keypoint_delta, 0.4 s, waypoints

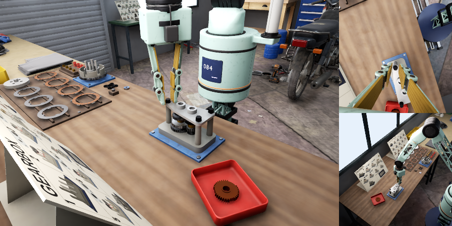R -16 300 623, 0 100 0, 95 0 31, 25. Base. Camera 1245, -2 50 86, 100 3 0

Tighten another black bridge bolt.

R502475500514500477485500519 B500500500
